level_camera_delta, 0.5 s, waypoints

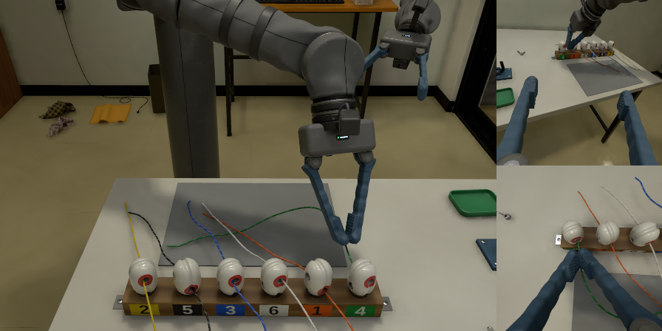R 138 433 445, 10 83 -54, -98 0 -18, 0. L 276 359 795, -46 27 -84, -88 0 48, 124. Camera 520, 0 57 82, 100 0 0

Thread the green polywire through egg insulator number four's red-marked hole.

R507499482500500500500 L500500500
